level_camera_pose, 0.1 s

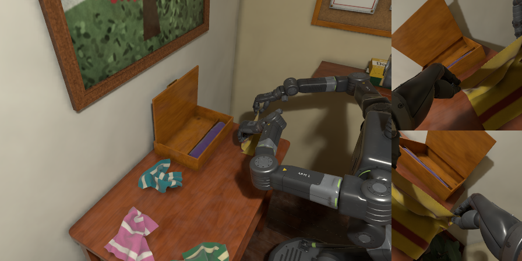R 336 885 1269, -21 98 -2, -94 -19 29, 0, tips 15 43 125, 20 53 126, 4 48 126, -12 47 122, -28 49 109. L 240 887 1069, -11 98 18, 81 19 -56, 0, tips 13 -47 123, 24 -50 126, 4 -49 125, -12 -47 122, -28 -49 109. Camera 982, 0 62 78, 100 0 0
R584721567479598498406481529000t500500500i500500500m500500500r500500500l500500500 L560722517489598518581519444000t500500500i500500500m500500500r500500500l500500500

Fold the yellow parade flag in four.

R588724565475597498407477529000t502523490i499485494m501493497 L564725515486597521580524445000t504482491i496514495m501506497
